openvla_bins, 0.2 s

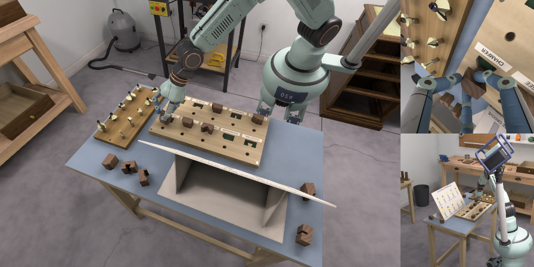R -144 -77 765, -44 68 59, 85 52 4, 25, tips 0 -19 145, 20 10 146, -19 9 146. Base. Camera 612, -1 -61 -79

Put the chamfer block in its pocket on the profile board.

132 118 135 128 127 131 19 128 128 128 128 128 128 128 128 128 128 128 128
